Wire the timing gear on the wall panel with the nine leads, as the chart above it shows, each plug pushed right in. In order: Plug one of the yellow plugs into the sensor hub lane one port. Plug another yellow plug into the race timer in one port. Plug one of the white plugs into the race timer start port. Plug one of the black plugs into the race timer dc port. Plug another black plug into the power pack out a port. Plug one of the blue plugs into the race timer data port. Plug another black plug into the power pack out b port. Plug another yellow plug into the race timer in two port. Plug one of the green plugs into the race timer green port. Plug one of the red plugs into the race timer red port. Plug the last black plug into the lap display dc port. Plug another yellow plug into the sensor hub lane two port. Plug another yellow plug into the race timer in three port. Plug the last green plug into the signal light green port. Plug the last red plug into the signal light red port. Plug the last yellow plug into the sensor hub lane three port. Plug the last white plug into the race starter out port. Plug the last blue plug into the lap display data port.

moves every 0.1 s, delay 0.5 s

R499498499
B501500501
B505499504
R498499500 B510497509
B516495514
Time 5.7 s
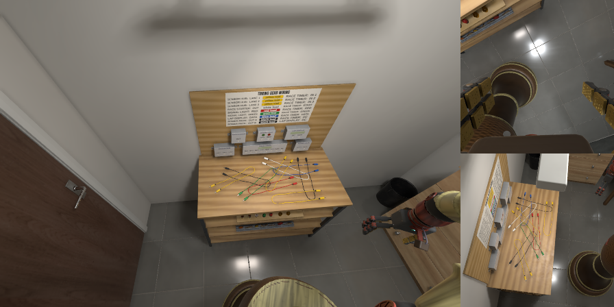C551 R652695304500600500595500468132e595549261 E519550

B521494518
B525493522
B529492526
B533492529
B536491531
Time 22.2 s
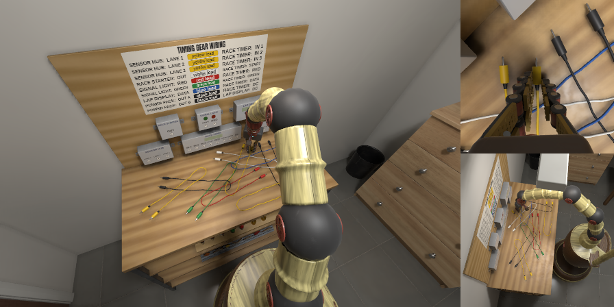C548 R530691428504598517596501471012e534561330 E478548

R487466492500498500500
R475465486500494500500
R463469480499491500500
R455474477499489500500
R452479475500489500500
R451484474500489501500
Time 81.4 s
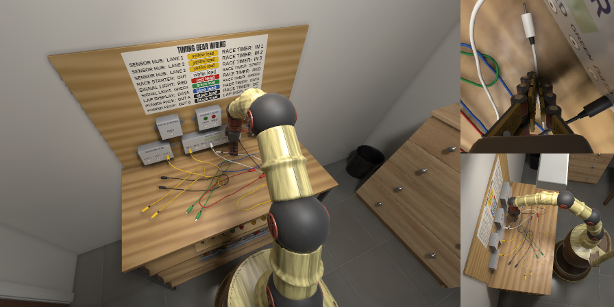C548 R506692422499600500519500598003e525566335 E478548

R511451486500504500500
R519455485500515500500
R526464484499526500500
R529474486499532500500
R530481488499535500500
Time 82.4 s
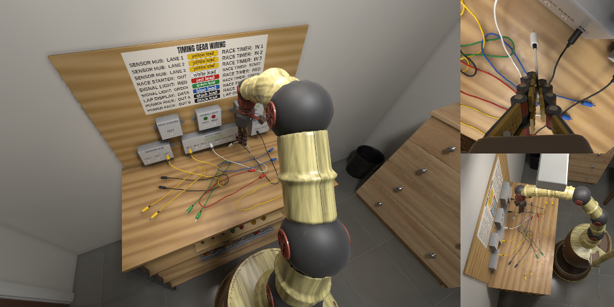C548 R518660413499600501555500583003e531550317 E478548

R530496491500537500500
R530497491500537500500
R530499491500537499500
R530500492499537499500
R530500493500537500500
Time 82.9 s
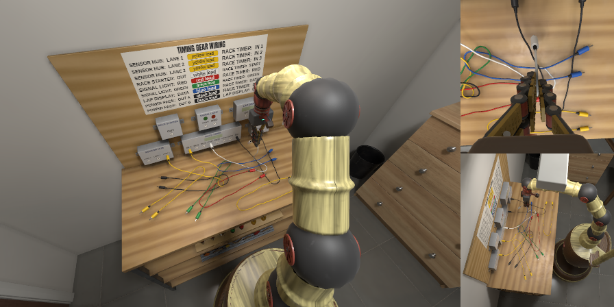C548 R533657408500600501596500529003e537546312 E478548

R530502492500537500500
R530503491500537499500
R530504492500537499500
R529506493500537500500
R530509493500537500500
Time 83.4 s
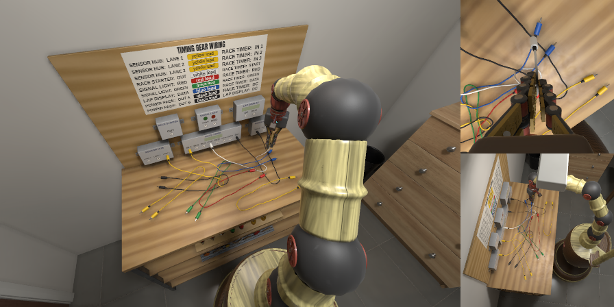C548 R550656405500600500592500461003e543545309 E478548

R530513493500535499500
R525523493500526499500
R517535493500516500500
R498543493500508500500
R479542494
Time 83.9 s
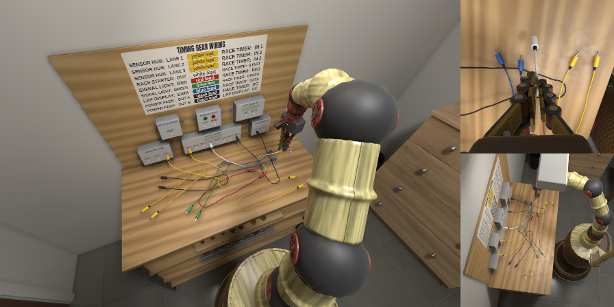C548 R566660401500600500547500412003e548545308 E478548

R469535494
R471527495
R479519496
R486512498
R493506498
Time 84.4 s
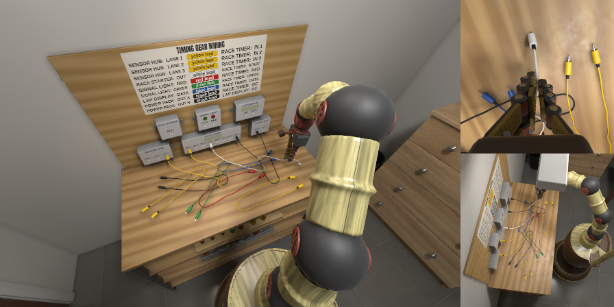C548 R572677398500600499513499401003e552550313 E478548

hold
hold
hold
hold
hold
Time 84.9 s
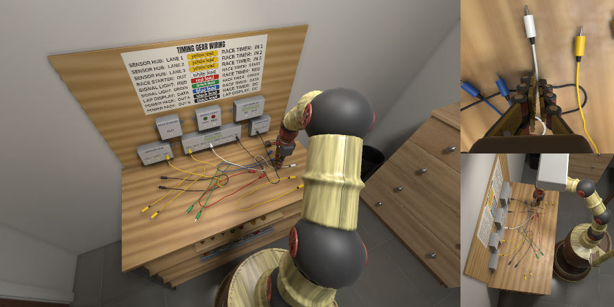C548 R562689397500600500514500401003e549553317 E478548

R498498499
hold
hold
hold
R499498498500500500525
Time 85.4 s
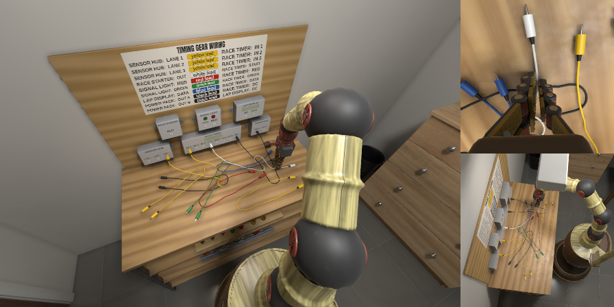C548 R561690397500600500514500401003e549553317 E478548

hold
hold
hold
hold
hold
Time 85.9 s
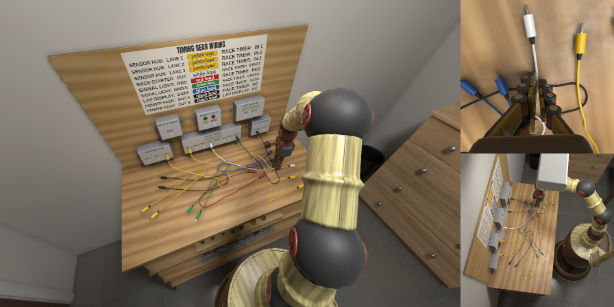C548 R561690397500600500514500401003e548553317 E478548

hold
hold
hold
hold
hold
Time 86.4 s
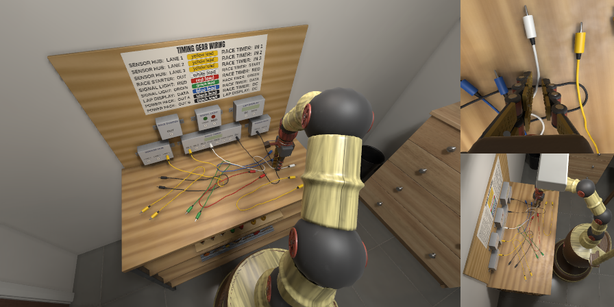C548 R561690397500600500514499401018e548553317 E478548

hold
R500493499
R500487499
R500478500
R499473501501499499500
R496468507501492497500
R493469514501485494500
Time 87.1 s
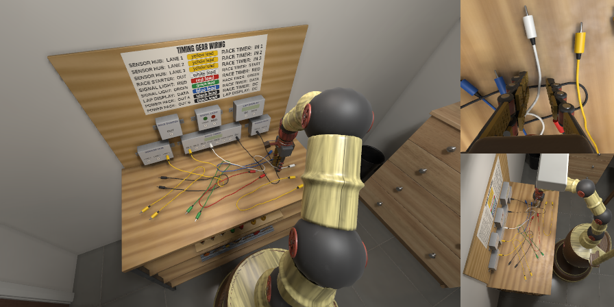C548 R561690397500600500514499401028e548553317 E478548

R491478521502478492500
R490490524503476491500
R492501521503478492500
R493506516503482494500
R496509508502489497500
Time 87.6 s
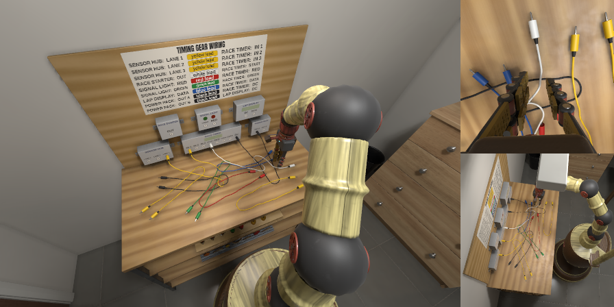C548 R560679398502600501518500402028e547549312 E478548

R498509502502496499500
R500505499
R500501499
hold
hold
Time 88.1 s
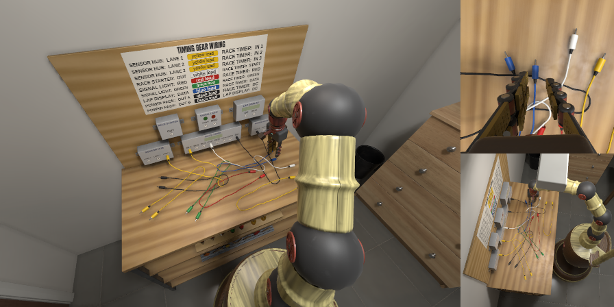C548 R556675409514599508554499416028e543550315 E478548

R506503501499501501495
R512508504498502503500
R516514506495506508500
R516518507493510512500
R512523505495509510500
